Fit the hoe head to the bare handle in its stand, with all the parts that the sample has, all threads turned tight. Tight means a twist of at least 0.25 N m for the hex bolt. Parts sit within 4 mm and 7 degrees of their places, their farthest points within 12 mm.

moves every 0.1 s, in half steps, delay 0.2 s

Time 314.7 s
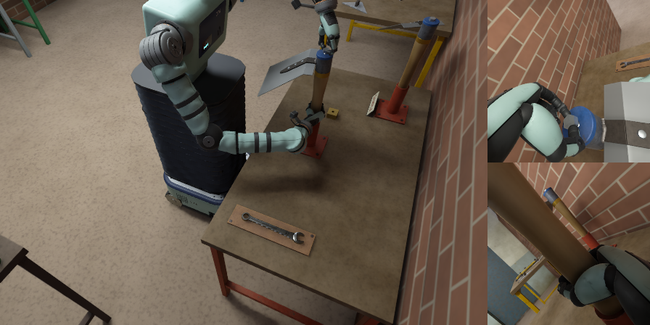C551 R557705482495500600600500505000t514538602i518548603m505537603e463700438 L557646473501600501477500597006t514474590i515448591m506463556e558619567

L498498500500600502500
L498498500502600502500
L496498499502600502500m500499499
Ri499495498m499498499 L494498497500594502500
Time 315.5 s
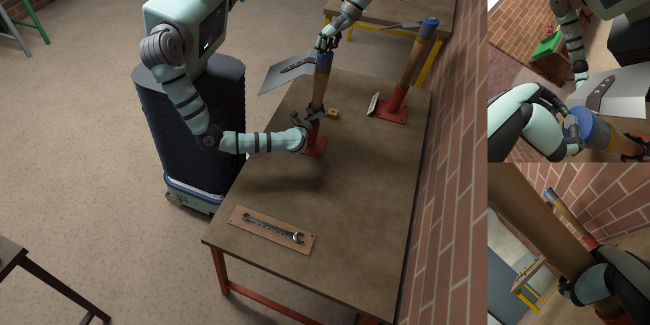C551 R557705482494500600600500506000t513539601i517547603m503537603e463700438 L557646472500600499588500547007t515474590i515448592m506463553e555626546

L498496502
Ri500495498m500498499 Lt501492496i502509495
L498498502500496500500t500497499i500503499
L499498504500490500500t500501500i500499500
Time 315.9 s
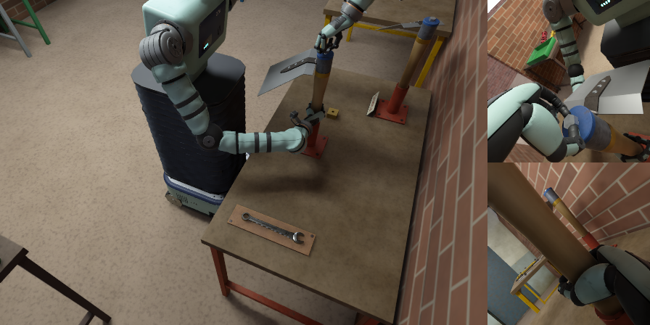C551 R557705482494500600600500506000t513539602i517548603m503538604e463700438 L557646472500600500590500544007t515474590i515448592m506462553e554625544

L499498504500472500500t500502500
L499498504500450500500t500503501i500498500
L499498504502426500500t500503500i500498500
L500498502500408502500t500503500i500497499
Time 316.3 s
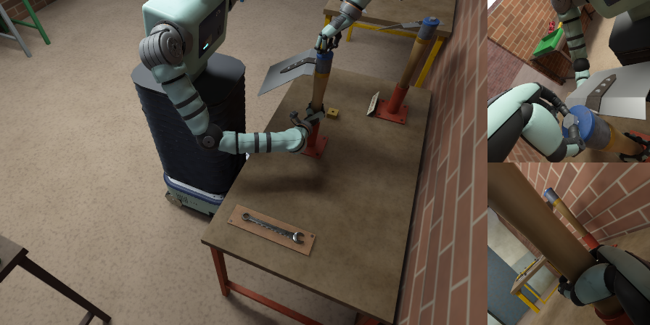C551 R557705482494500600600500506000t513539602i518548603m503538603e463700438 L558646472501600500578499562009t514476590i515445592m506462553e557627550

L498496502498400502500
L497496504500398502500t500501500e506478554
L496498501500400502500i499499500
L496498501498402500500m500501504
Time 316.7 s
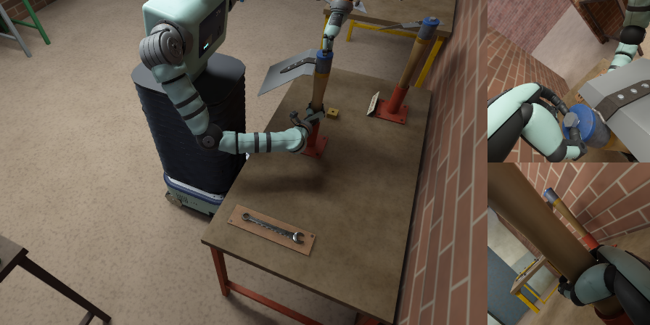C551 R557705482495500600600500505000t513539602i518548603m503538603e463700438 L558646473500600501516499599013t514478590i515443591m506462553e559624564

L496496501498402500500m500501506
L496496499498400500500m500501506
L496496499500400500500m500500505
L496496501500400502500
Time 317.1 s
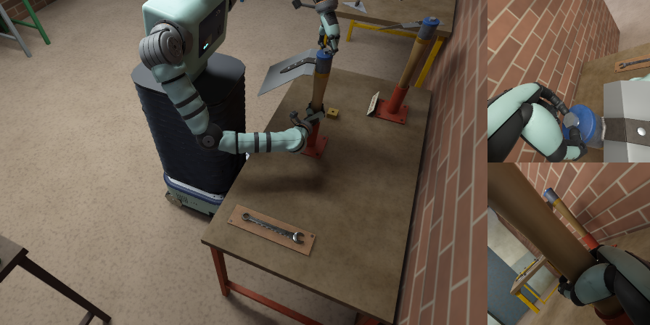C551 R557705482495500600600500505000t513539602i518548603m503538603e463700438 L558646473500600500452500588013t514478590i514442591m506464558e558615567

L496496501500400500500
L498496500500400500500t500501500m500500501
L498496500500400500500
L496496501502400500500
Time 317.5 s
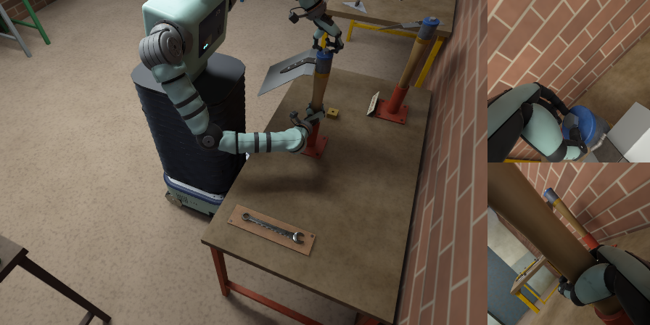C551 R557705482495500600600500505000t513539602i518548603m503538603e463700438 L557646473500600499402500520013t514479590i514442591m506464562e547594552

L494496501502404500500
L496496499500418498500
L496496499500452498500
L496496501500484500500
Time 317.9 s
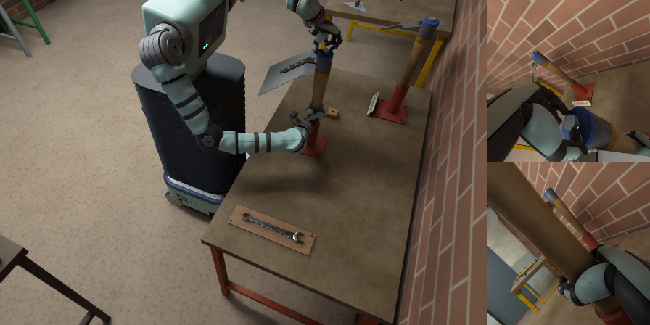C551 R557705482494500600600500506000t513539602i518548603m503538603e463700438 L557646473500600500413500451014t514479590i514442591m506464562e533585535

hold
hold
L500498502500504500500t500498500i500503500
L498498502500510500500t500495500i500505500
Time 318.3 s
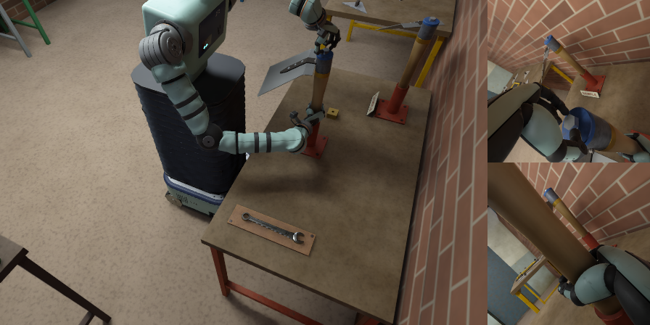C551 R557705482495500600600500505000t513539602i518548603m503538603e463700438 L557646473500600500416500445014t514479590i514442591m506464562e531585533

L498498502500528500500e526512521
L498498502500550500500i500505500
L499498504500574500500i500505500
L499496504500592500500t500501499i500502499
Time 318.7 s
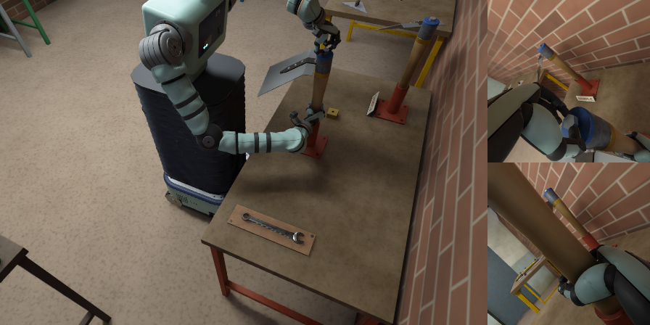C551 R557705482494500600600500506000t513539602i518548603m503538603e463700438 L557646473500600500409500459008t514475590i515446592m506464562e533586535

L500498502500598502500t500496498i501506497m500500498
L500498502500598502500t501491496i502510494m500500497e569580577
L500498502500598500500t501490496i502511494
Rt498508497m501498499 L500498502500600500500t501489495i502513493m500500497
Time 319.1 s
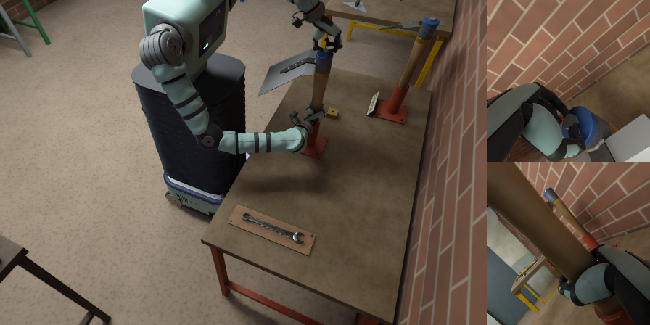C551 R557705482495500600600500505000t513539602i518548603m503538603e463700438 L557646473500600500407499537007t514475590i515447592m506464560e550599555

L498496502500600500500m500500497
L498498500500598500500
Rm500497498 L498498500500598502500t502489495m500500497
L498498500500600502500
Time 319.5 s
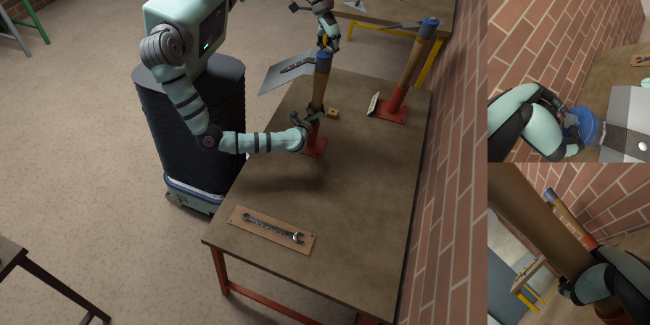C551 R557705482495500600600500505000t513539602i518547603m504538603e463700438 L557646473500600501450500586006t514474590i515448591m506464557e557612565

L498498500500600502500
L498498500500600502500m500499498
L496498499500600500500
L496498499500600500500
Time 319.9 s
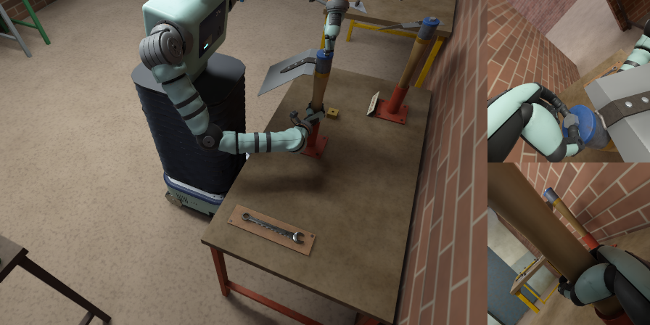C551 R557705483495500600600500505000t513539602i518547603m503538603e463700438 L558646473500600500532500595006t514474590i515448592m506463554e559626562

L496498499500596500500
L496498499500582500500
L496498501500550500500
hold
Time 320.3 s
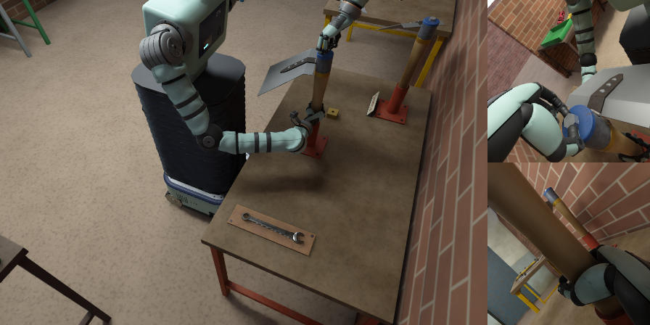C551 R557705483494500600600500506000t513539602i518547603m503538603e463700438 L558646472500600499586501550006t514474590i515448592m506463553e555626546

hold
hold
L497498504500496498500t501494498i501507497
Rm500498499 L499498504500490498500t501500500i500501500
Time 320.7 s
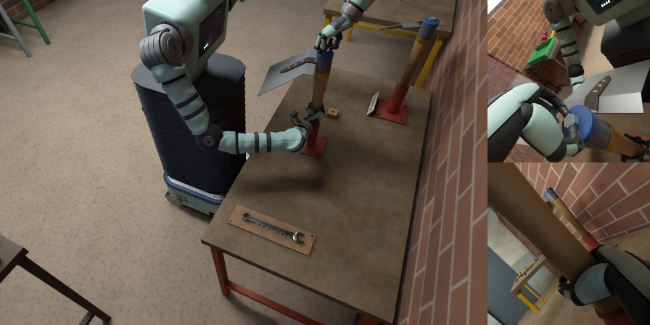C551 R557705483494500600600500506000t513539602i518547603m503538603e463700438 L557646472500600499590500544006t514474590i515448592m506463553e554626544

L499498504500472500500t500501500i500499500
L499498504500448500500t500502500i500498500
Rm501499500 L499498504502424500500t500503501i500498500
L499498504500408500500t500504500i500498499
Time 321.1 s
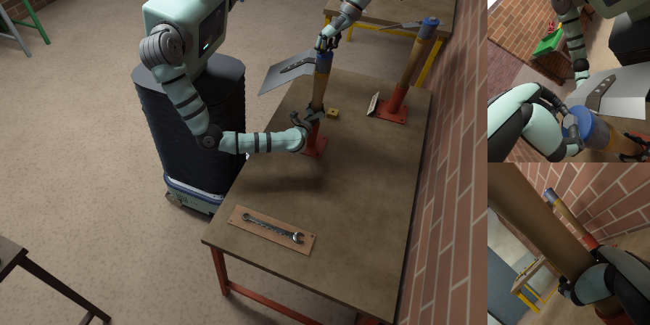C551 R557705482494500600600500506000t513539602i518547603m503538603e463700438 L557647473501600500578500562008t514475590i515446592m506463553e557627550

L499496504498400500500t500502500i500498499
Rm500497498 L500496502498398502500i499498499
L498496502498400502500
L496496501498400500500m500500501
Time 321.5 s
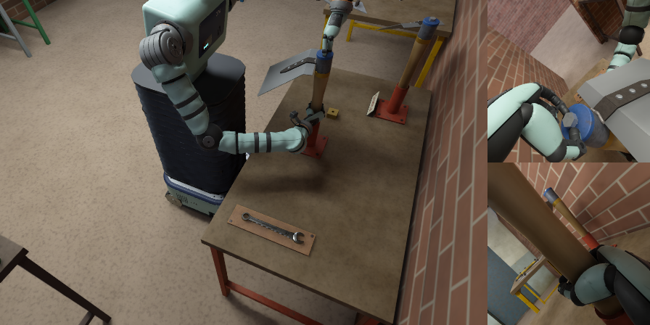C551 R557705482495500600600500505000t513539602i518547603m504538603e463700438 L558647473500600501516499599013t514478590i514443591m506463553e559624565

Rm501498499 L496498501500400500500t500501500m500501504
L496496501500400500500m500501506e484440479
L496496499498400500500m500501506
L496496499498400500500m500500505
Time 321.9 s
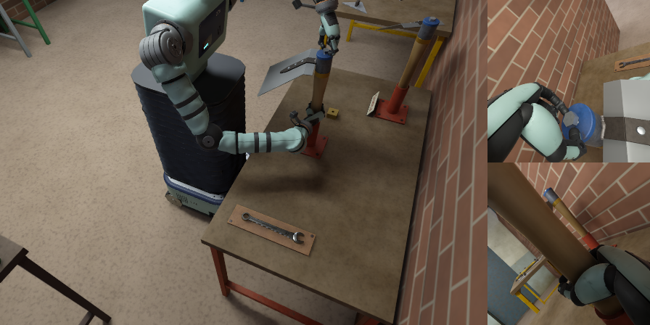C551 R557705482495500600600500505000t513539602i518547603m504538603e463700438 L558647473500600501443499582013t514478590i514442591m506464557e557611566

L496496501500400500500
Rm500497498 L496496499500400500500
L496496499500400500500
L494496501502400500500
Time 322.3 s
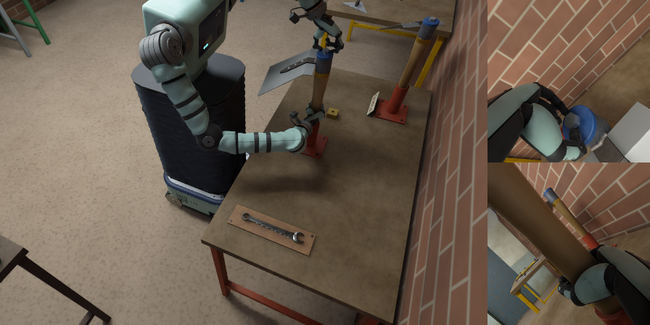C551 R557705482495500600600500505000t513539602i518547603m504538603e463700438 L558647473500600499402500519013t514478590i514442591m506464562e547595552

L494496501502406500500
L496496499500418498500
L496496499500450498500
L496496501500484500500
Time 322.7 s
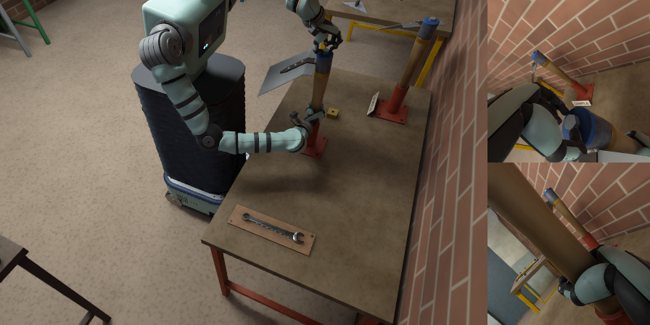C551 R557705482495500600600500505000t513539602i518547603m504538603e463700438 L557647473500600500413500451014t514479590i514442591m506464562e533586535

hold
L499498504
hold
hold
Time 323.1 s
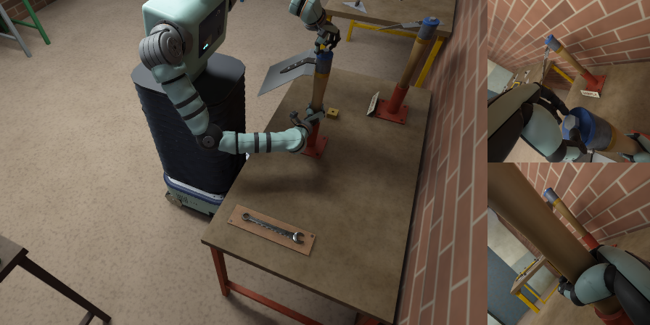C551 R557705482495500600600500505000t513539602i518547603m504538603e463700438 L557646473500600500417500445014t514479590i514442591m506464562e531585533

L498498500500502500500t501495500i501505500
L496498499500510500500
L498498502500528500500
L499496504500550500500i500504500
L499498504500574502500t500501499i500501499e560528561
